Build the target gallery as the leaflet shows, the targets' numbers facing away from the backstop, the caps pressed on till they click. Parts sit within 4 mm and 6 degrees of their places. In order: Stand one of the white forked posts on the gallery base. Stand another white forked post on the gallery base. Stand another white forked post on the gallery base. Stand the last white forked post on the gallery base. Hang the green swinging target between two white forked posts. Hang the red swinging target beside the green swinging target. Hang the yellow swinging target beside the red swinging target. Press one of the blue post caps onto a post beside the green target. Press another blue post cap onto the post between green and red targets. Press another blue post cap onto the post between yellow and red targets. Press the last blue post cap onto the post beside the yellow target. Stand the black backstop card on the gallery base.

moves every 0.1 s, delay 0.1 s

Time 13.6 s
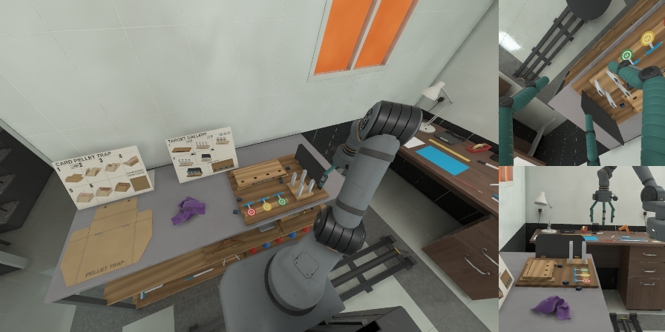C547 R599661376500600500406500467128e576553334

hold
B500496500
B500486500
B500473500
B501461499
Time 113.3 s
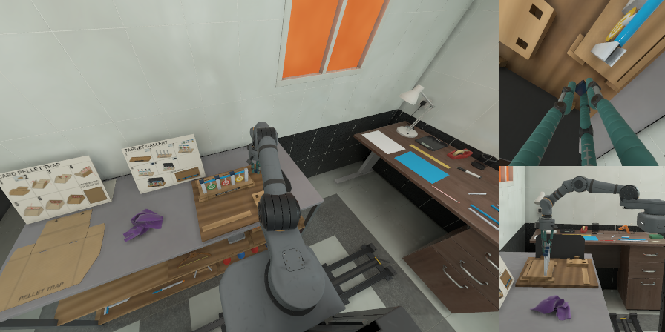C547 R508700434500600501402501479026e511594381

R476451483498493500500
R471459479498493500500
R471484480499494499500
R478508484499495499500
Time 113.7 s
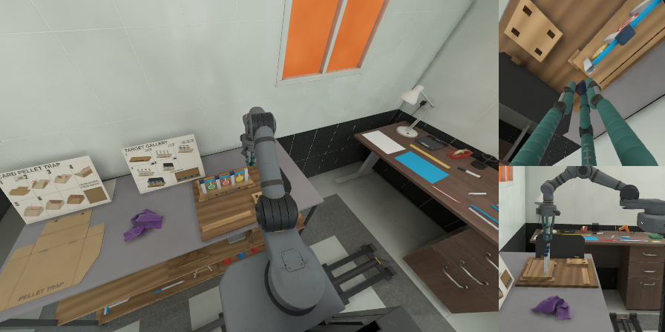C547 R499682428500600501405500470025e506581375

R487515492
R496510498499499501500e494506501
R500504500
hold
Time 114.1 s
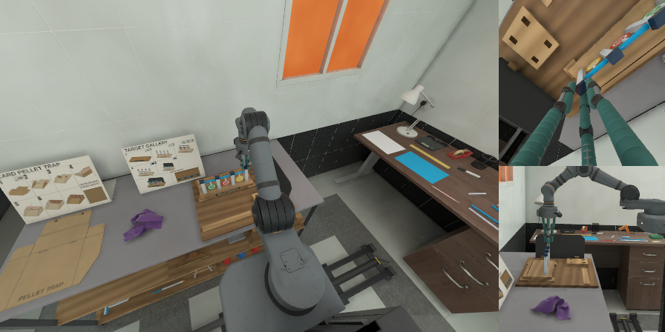C547 R493685424501600499406500465025e501581374

hold
R500502500501499499500
R500504500
R500505499
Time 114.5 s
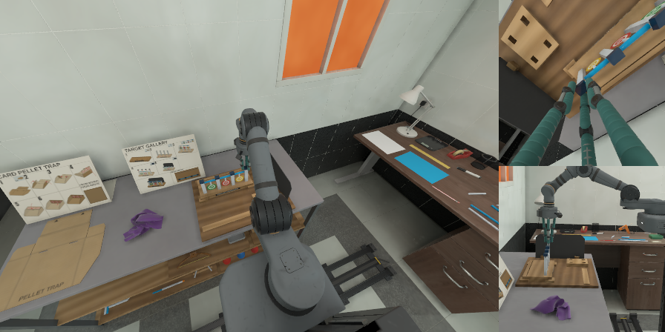C547 R493686424501600500406501465025e501581374

R500505500500499500500
R500506500
R500506500
R500504500
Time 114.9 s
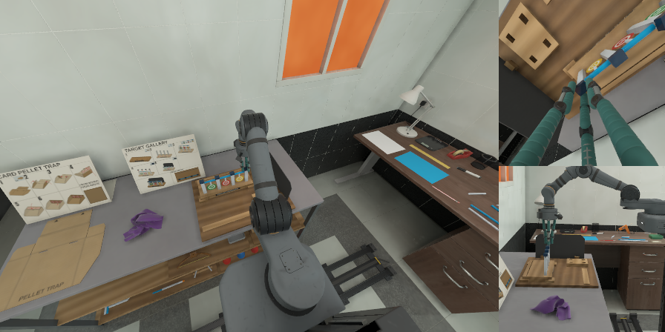C547 R493688424501600500407501464026e500583375

hold
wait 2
R500504500
R500508500
R500510500
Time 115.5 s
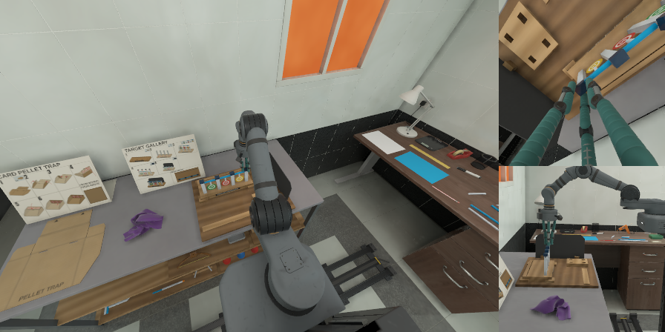C547 R493689424501600500407501464026e500583375

R500512500
R500512500
R500511499
R500508499
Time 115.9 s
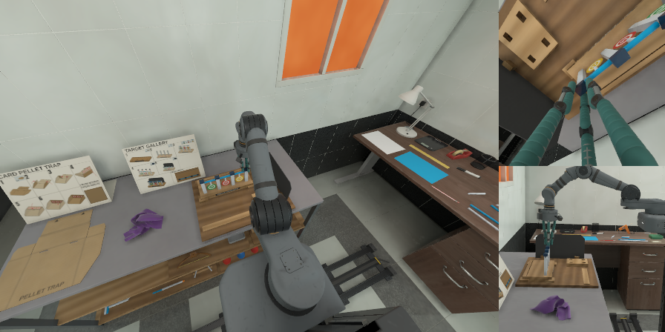C547 R493690425501600501407501464025e500584376

R500504499
R500501499
R499498499
R500497499
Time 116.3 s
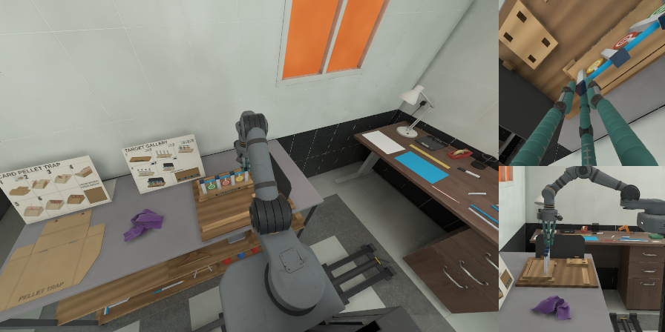C547 R493690424501600501407501464025e500583375

hold
hold
hold
R499501500
R499503500500500500512
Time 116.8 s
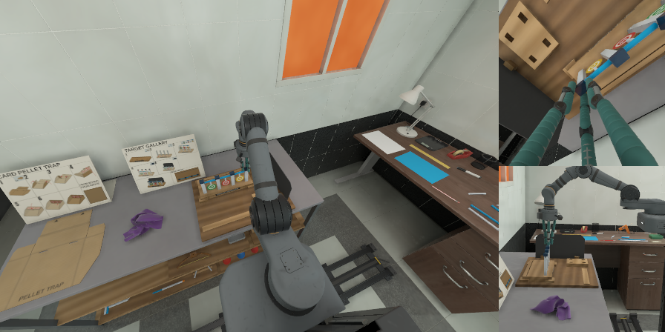C547 R493689424501600500407501464025e500583375

hold
hold
R501500500
hold
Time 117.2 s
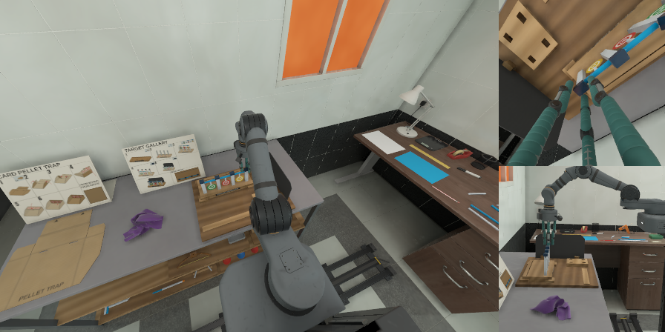C547 R493690424501600501407501464038e500583375

hold
hold
R503483500500500500487
R509467500
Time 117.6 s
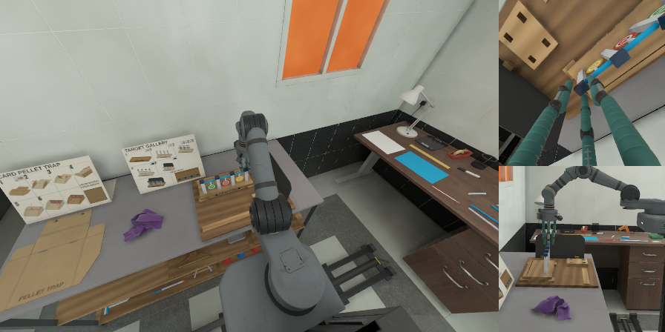C547 R493690424501600500407501464038e500583375

R528464501499501501500
R548471501499501502500
R561479503
R564487503499500502500
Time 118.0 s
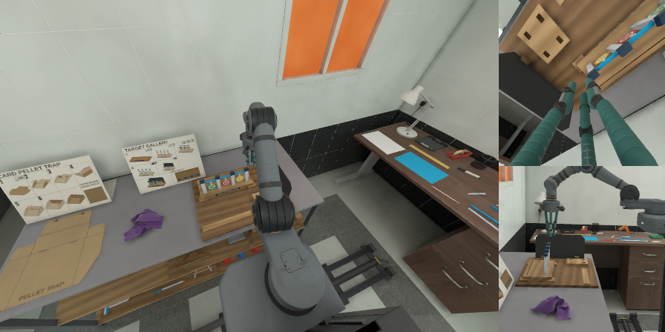C547 R508675424499600501406500465025e514573372

R563493503498500502500
R562498503
R554507502499501501500
R541514501
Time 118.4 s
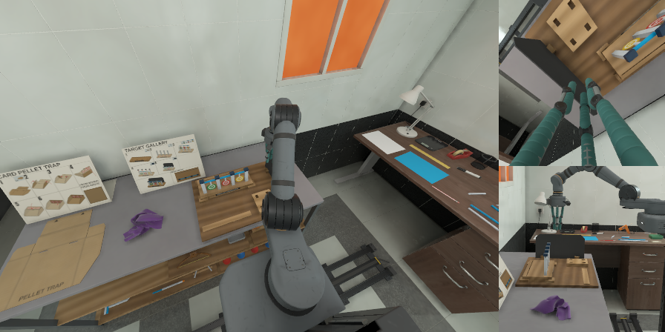C547 R532672425497600499407497465025e528574373

R522514500
R506511500
R499506500
hold
